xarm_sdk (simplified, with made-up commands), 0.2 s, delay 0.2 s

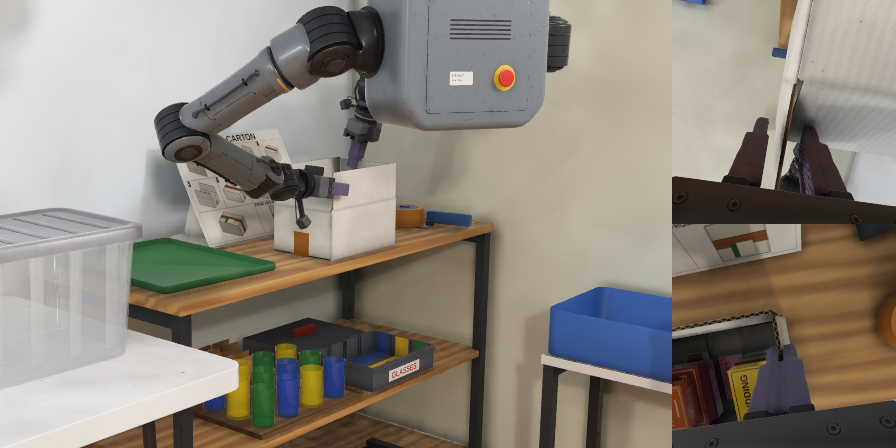R 722 -182 202, 29 11 -95, 40 -91 2, 3. L 504 -20 174, 41 -89 -18, 91 42 0, 32. Base. Camera -1669 1109 551, 87 -45 -19, -46 -89 1
right.set_servo_cartesian([722.2, -181.6, 201.8, 178.7, -18.1, 24.3])
right.set_gripper_position(25)
left.set_servo_cartesian([503.8, -19.9, 174.2, 179.3, 79.6, 113.8])
left.set_gripper_position(287)
base.move(0.0, 0.0, 0.0)

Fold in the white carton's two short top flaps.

right.set_servo_cartesian([721.0, -179.1, 201.9, 179.8, -18.1, 23.7])
right.set_gripper_position(0)
left.set_servo_cartesian([512.5, -41.3, 143.2, 181.2, 80.0, 115.7])
left.set_gripper_position(0)
base.move(0.2, 0.0, 0.0)
